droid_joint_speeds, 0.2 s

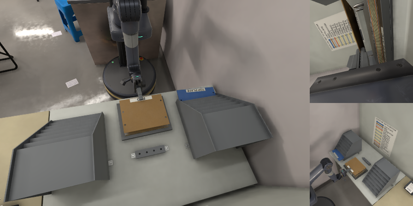R joints 0 75 96 -1 -80 90, 655 1 69, 100 1 0, 0 -1 -100, 1. Torso joints 524. Base. Camera 1041 -71 798, -42 17 -89, 22 97 8

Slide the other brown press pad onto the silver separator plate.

[-0.01, 0.10, -0.06, 0.01, -0.04, 0.00, 1.00, 0.000, 0.000, 0.000, 0.00]
